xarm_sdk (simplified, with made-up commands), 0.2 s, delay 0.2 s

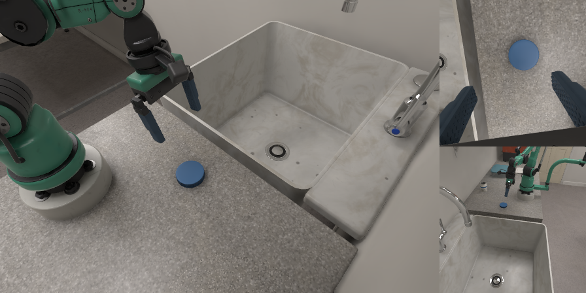R 184 -128 1000, 5 -18 -98, -99 -11 -3, 76. Camera 35 -388 1274, 43 47 -77, 70 -72 -4
arm.set_servo_cartesian([184.4, -127.6, 999.9, -178.5, -10.7, -84.1])
arm.set_gripper_position(850)

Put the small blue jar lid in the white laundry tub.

arm.set_servo_cartesian([171.3, -164.0, 941.1, -179.8, -8.1, -80.3])
